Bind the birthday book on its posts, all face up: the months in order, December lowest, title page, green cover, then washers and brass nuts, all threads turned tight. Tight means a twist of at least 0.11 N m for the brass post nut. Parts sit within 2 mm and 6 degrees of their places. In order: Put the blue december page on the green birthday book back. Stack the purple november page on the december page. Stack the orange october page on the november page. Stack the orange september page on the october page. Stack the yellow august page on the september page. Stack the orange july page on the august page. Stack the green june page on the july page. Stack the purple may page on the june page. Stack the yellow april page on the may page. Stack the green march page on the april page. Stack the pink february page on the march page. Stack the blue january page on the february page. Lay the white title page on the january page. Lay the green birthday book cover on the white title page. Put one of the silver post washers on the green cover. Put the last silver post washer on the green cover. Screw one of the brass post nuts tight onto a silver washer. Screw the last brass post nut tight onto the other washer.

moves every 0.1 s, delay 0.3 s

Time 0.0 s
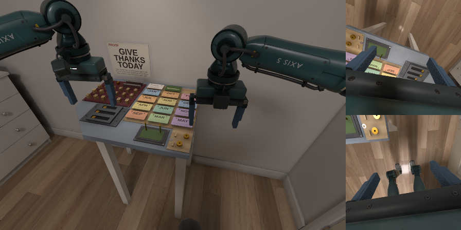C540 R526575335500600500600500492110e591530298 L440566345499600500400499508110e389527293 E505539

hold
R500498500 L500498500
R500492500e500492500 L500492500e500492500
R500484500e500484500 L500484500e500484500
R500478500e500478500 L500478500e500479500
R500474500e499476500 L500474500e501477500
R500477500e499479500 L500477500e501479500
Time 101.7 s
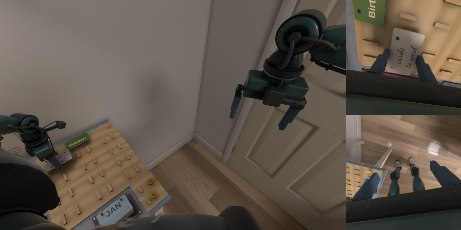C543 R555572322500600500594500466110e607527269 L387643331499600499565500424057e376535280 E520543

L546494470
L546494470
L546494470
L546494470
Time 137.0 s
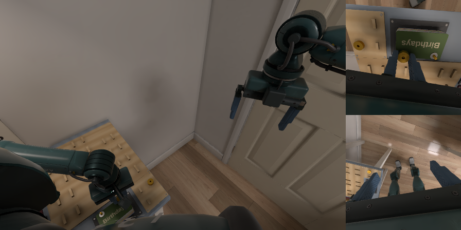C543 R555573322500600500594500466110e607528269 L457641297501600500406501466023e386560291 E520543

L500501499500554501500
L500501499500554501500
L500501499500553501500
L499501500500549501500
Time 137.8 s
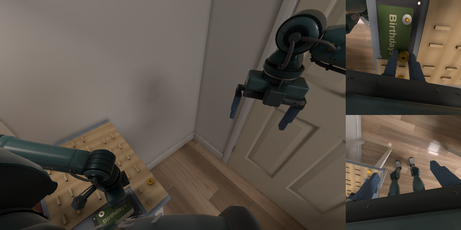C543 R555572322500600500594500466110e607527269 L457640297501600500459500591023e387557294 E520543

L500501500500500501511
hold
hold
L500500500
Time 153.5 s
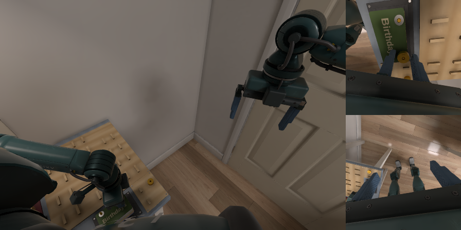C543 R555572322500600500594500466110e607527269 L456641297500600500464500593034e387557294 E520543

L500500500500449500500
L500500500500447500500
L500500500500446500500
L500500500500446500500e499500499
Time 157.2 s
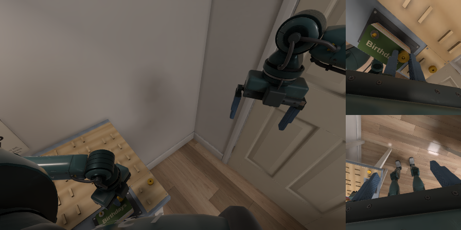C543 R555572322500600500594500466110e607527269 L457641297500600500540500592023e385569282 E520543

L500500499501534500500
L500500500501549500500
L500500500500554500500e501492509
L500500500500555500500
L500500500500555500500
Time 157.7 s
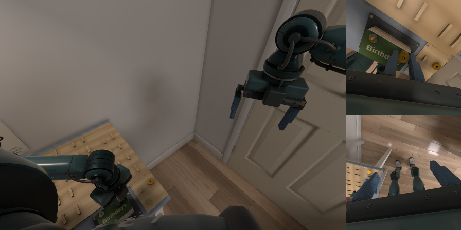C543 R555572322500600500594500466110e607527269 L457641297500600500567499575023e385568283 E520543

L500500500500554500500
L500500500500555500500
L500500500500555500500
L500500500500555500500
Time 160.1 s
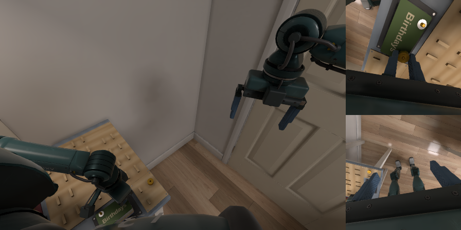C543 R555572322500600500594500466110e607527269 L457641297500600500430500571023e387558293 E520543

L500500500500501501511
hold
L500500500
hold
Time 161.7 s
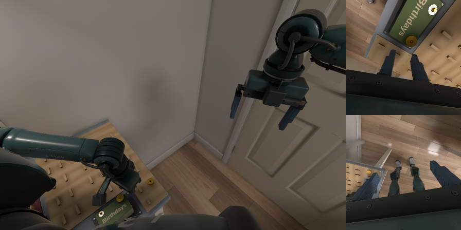C543 R555572322500600500594500466110e607527269 L463635303500600500407500536034e391561298 E520543

L508502508500458499500
L508503508500459500500
L509504507500459500500
L509504507500459500500
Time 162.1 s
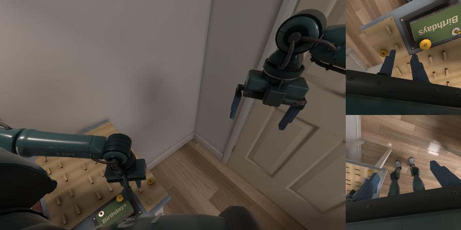C543 R555572322500600500594500466110e607527269 L467636306500600500403500477034e394565299 E520543

L508505507500459500500
L507506507500459500500
L508506507500458500500
L508506507500458499500
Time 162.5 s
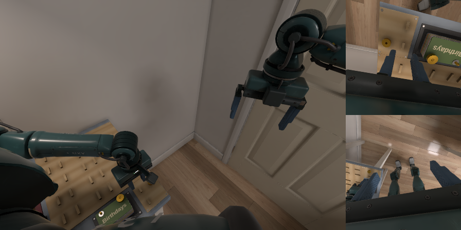C543 R555572322500600500594500466110e607527269 L471637309500600500433500425034e398570299 E520543

L507507506500458499500
L506507506500459500500
L507508506500459500500
L507508506500459500500
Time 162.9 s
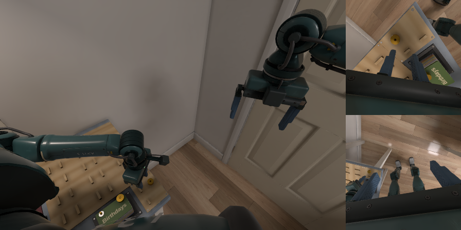C543 R555572322500600500594500466110e607527269 L474640313501600500488500401034e401576299 E520543

L506508505500461500500
L506508506500472500500
L506508505500484500500
L504505503500493500500
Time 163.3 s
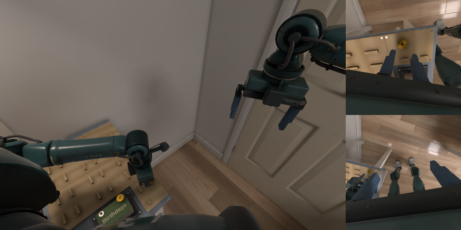C543 R555572322500600500594500466110e607527269 L477643315500600500547500412034e404581297 E520543

hold
hold
L499509500
L499517501
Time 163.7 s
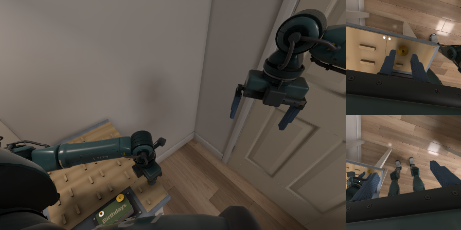C543 R555572322500600500594500466110e607527269 L479646317500600500565500424034e407584297 E520543

L500518500
L500513500
L500507500
hold
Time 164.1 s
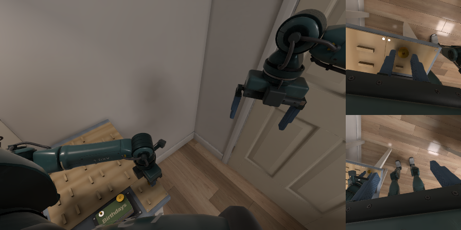C543 R555572322500600500594500466110e607527269 L478651317500600500565500424034e407585296 E520543

hold
L500500500500500500466
hold
hold
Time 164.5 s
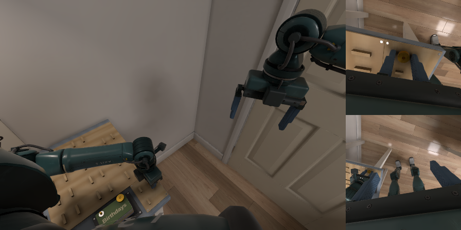C543 R555572322500600500594500466110e607527269 L478653317500600500565500424034e408586295 E520543

hold
L500498500
L499488499
L497477497
L487468489
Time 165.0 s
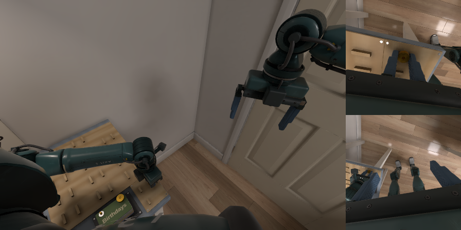C543 R555572322500600500594500466110e607527269 L478653317500600500565500424024e407586295 E520543

L475465479
L465472469
L460482464
L458492462
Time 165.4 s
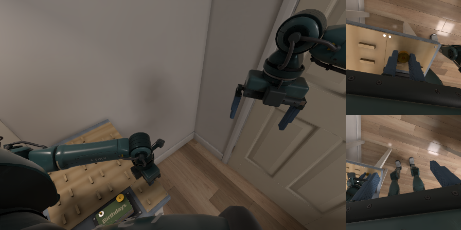C543 R555572322500600500594500466110e607527269 L475643313501600500565500424024e400579294 E520543

L457497462
L460501465
L465504470500499500500
L474504478
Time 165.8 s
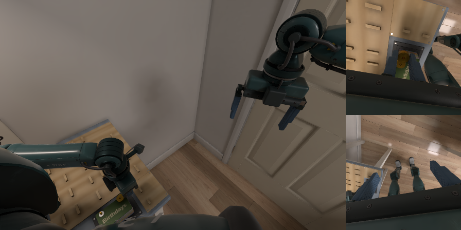C543 R555572322500600500594500466110e608527269 L458636298501600500565500424024e383561286 E520543

L484503486500500501500
L492502493
hold
hold
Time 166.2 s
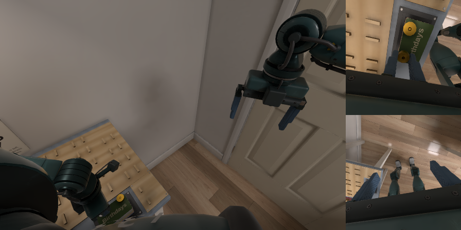C543 R555572322500600500594500466110e608527269 L445637287501600500565499424024e378547281 E520543

hold
L500503500
L500507500
L500509500
L500508500
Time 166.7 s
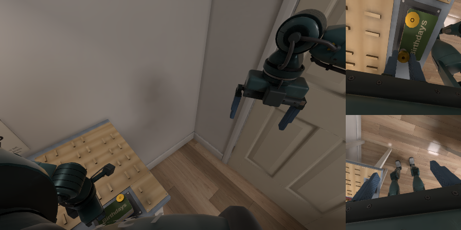C543 R555572322500600500594500466110e607527269 L444637286500600500565500424024e378547281 E520543

hold
L500501500
hold
hold
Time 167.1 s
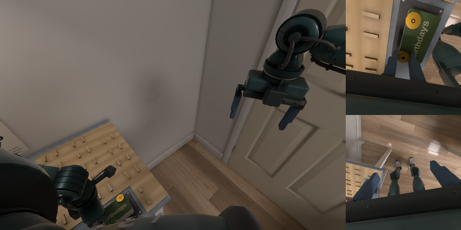C543 R555572322500600500594500466110e607527269 L444640286500600500565500424024e378549281 E520543

L500501500500522500500
L500501500500544500500
L500501500500553500500
L500501500500554500500
L500501500500554500500
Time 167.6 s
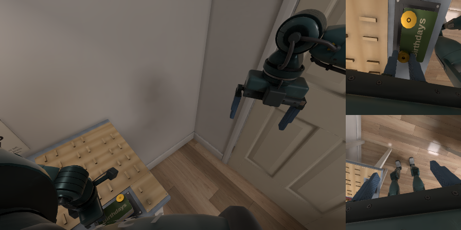C543 R555572322500600500594500466110e607527269 L444640286500600500539500408024e378549281 E520543

L500501500500554500500
L500501499500554500500
L500501499500554500500
L500501499500555500500
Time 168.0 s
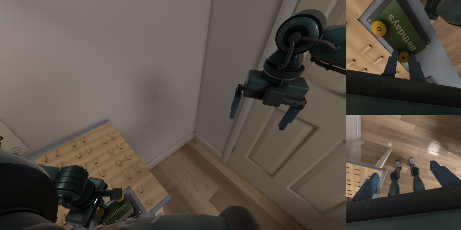C543 R555572322500600500594500466110e607527269 L444640286500600500463500407024e378549281 E520543

L500501499500555500500
L500501499500555500500
L500501499500554500500
L500501499500554500500
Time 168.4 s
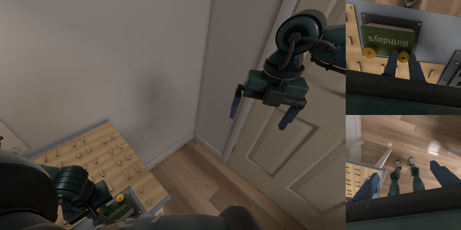C543 R555572322500600500594500466110e607527269 L444640286501600500408501460024e378549282 E520543

L500501499500554501500
L500501499500554501500
L499501499500554500500
L499501499500554500500
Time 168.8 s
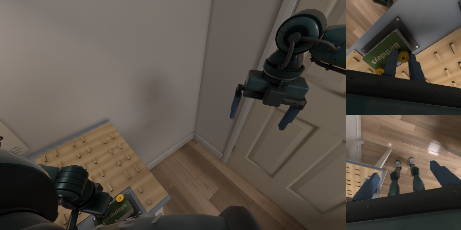C543 R555572322500600500594500466110e607527269 L444640286500600500407500537024e378549282 E520543

L499501499500550501500
L499501500500532501500
L499501500500513500500
hold
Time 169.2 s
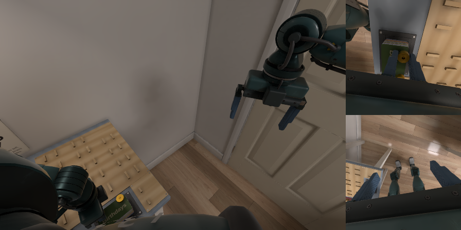C543 R555572322500600500594500466110e607527269 L444640286501600500458500591024e378549282 E520543

hold
L499501500500500501510
hold
hold
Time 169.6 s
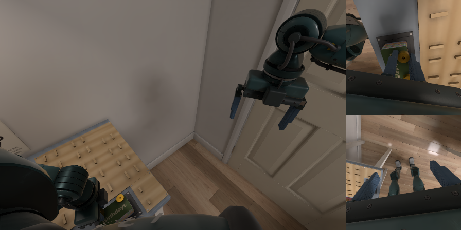C543 R555572322500600500594500466110e607527269 L444640286501600500469500595024e378548282 E520543

hold
L500500500500496500500
L500500500500478500500
L500500500500458499500
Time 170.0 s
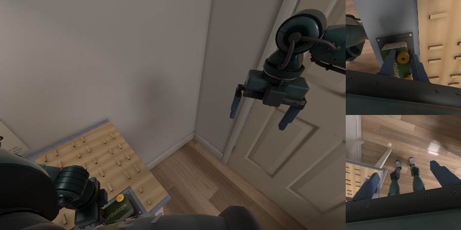C543 R555572322500600500594500466110e607527269 L444641286500600500469500595034e378549282 E520543

L500500500500448499500
L500500500500446500500
L500500500500447500500
L500500500500447500500
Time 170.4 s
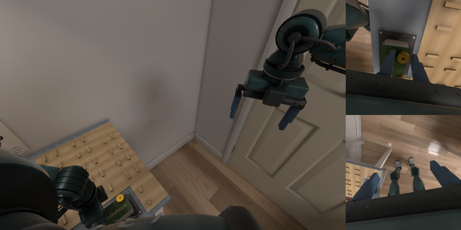C543 R555572322500600500594500466110e607527269 L444641286501600500427501568034e378549282 E520543

L500500500500447500500
L500500500500446500500
L500500500500446500500
L500500500500446500500
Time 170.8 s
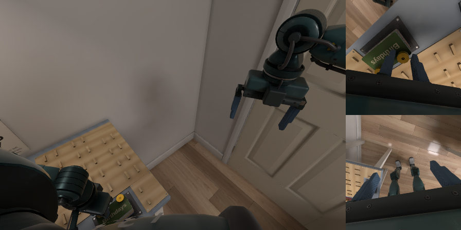C543 R555572322500600500594500466110e607527269 L444641286500600500400500497034e378549282 E520543

L500500500500446500500
L500500500500446500500e500498502
L500500500500446499500
L500500500501447500500
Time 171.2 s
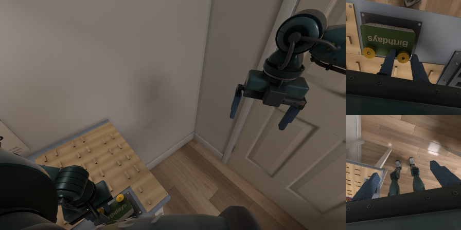C543 R555572322500600500594500466110e607527269 L444641286500600500432500427034e378549281 E520543

L500500499500446500500
L501500500500446500500
L500500500500446500500
L500500500500447500500
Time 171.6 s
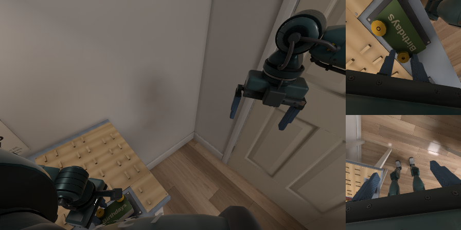C543 R555572322500600500594500466110e607527269 L444641286500600500503500400034e378549281 E520543

L500500500500447500500
L500500500500447500500
L500500500500446500500
L500500500500446500500
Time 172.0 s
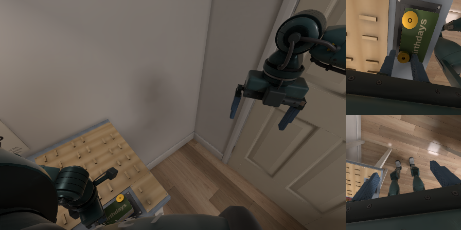C543 R555572322500600500594500466110e607527269 L444641286500600500573500432034e378550281 E520543

L500500500500446500500
L500500500501446500500
L500500500500446500500
L500500500500450500500
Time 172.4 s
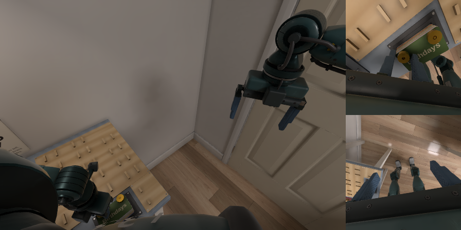C543 R555572322500600500594500466110e607527269 L444641286500600500600500503034e378550281 E520543

L500500500500468500500
L500500500500488500500
hold
hold
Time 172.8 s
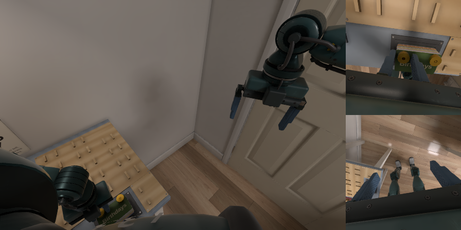C543 R555572322500600500594500466110e607527269 L444641286500600500577500564034e378550280 E520543

L500500500500500500466
hold
hold
hold
hold
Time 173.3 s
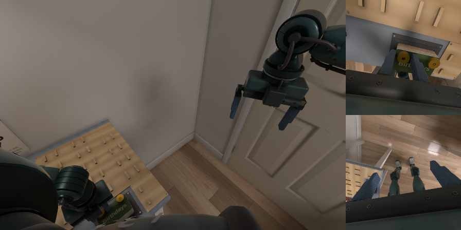C543 R555572322500600500594500466110e607527269 L444641286500600500575500566029e378550280 E520543

hold
L500500500500512500500
L500500500500533500500
L500500500500548500500
L500500500500553500500
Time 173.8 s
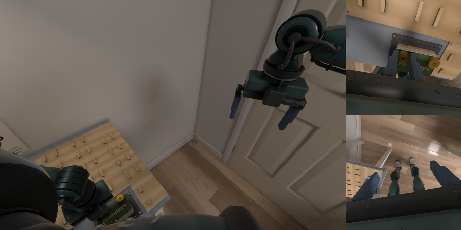C543 R555572322500600500594500466110e607527269 L444641286500600500577500564022e378550280 E520543

L500500500500554500500
L500500500500554500500
L500500500500554500500
L500500500500554500500
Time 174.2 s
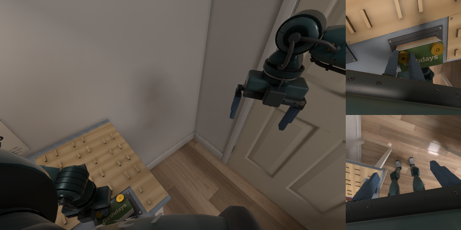C543 R555572322500600500594500466110e607527269 L444641286500600500600500502022e378550280 E520543

L500500500500554500500
L500500500500554500500
L500500500500553500500
L500500500500553500500
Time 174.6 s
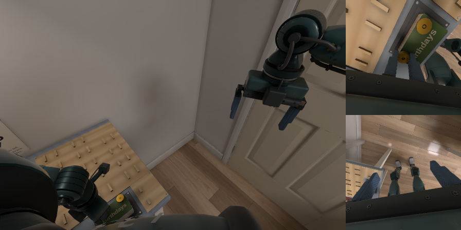C543 R555572322500600500594500466110e607527269 L444641286500600500572500430022e378550281 E520543

L500500500500554500500
L500500500500554500500
L500500500500554500500
L500500500500554500500
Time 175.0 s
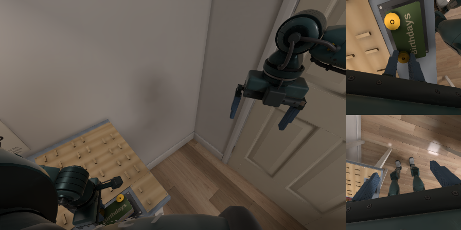C543 R555572322500600500594500466110e607527269 L444641286500600500502500400022e378550281 E520543

L500500500500554500500
L500500500500554500500
L500500500500554500500
L500500500501554500500
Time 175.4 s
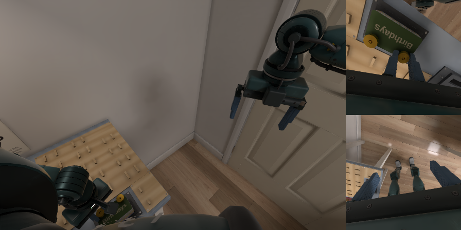C543 R555572322500600500594500466110e607527269 L444641286500600500430500428022e378549281 E520543

L500500500501553500500
L500500500500554500500
L500500500500554500500
L500500500500554500500
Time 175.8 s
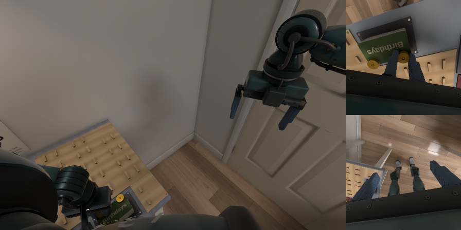C543 R555572322500600500594500466110e607527269 L444641286501600500400501498022e378549282 E520543

L500500500501554500500
L500500500501554500500
L500500500500542500500
L500500500500521500500
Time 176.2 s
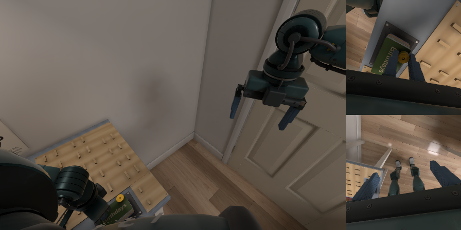C543 R555572322500600500594500466110e607527269 L444641286500600500428501570022e378549282 E520543

hold
hold
L500500500500500500512
hold
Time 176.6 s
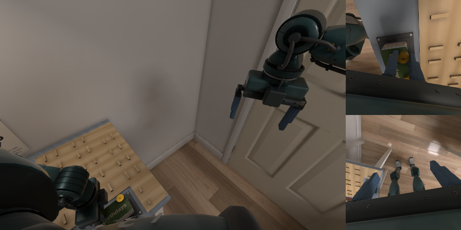C543 R555572322500600500594500466110e607527269 L444641286500600500469500595022e378549282 E520543

hold
hold
L500500500500496500500
L500500500500478500500
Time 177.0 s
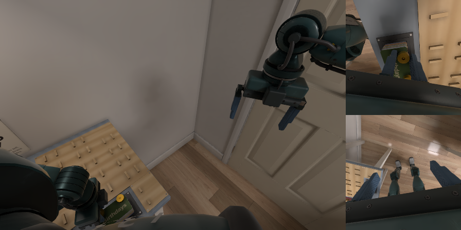C543 R555572322500600500594500466110e607527269 L444641286500600500469500595034e378549282 E520543

L500500500500458500500
L500500500500448500500
L500500500500447500500
L500500500500446500500
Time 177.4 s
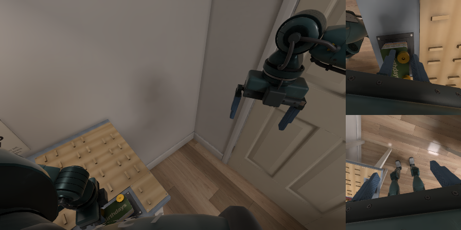C543 R555572322500600500594500466110e607527269 L444641286500600500449500586034e378549282 E520543

L500500500500446500500e501499502
L500500500500446500500
L500500501501447500500
L500501499500446500500
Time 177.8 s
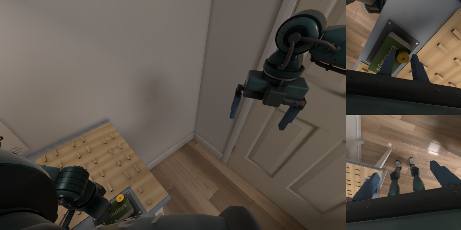C543 R555572322500600500594500466110e607527269 L444641286500600500403500525034e378549282 E520543

L500500500500446499500
L500500500500446499500
L500500500500447500500
L500500500500446500500
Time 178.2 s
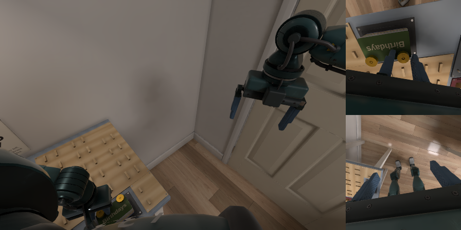C543 R555572322500600500594500466110e607527269 L444641286500600500414500450034e378549282 E520543

L500500500500446500500
L500500500500446500500
L500500500500446500500
L500500500500446500500
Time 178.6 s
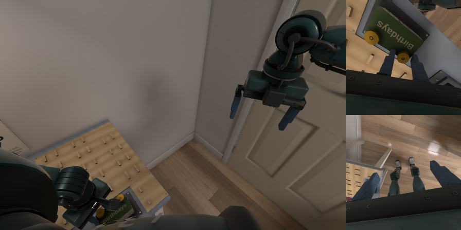C543 R555572322500600500594500466110e607527269 L444641286500600500474500403034e378550281 E520543

L500500500500446500500
L500500500500446500500
L500500500500446500500
L500500500500447500500
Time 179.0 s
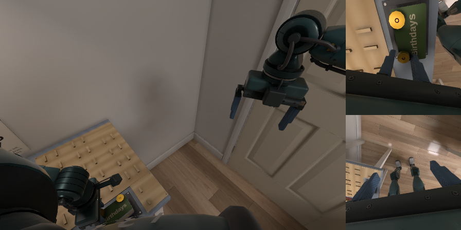C543 R555572322500600500594500466110e608527269 L444641286500600500550500414034e378550281 E520543

L500500500500447500500
L500500500500446500500
L500500500500446500500
L500500500500446500500
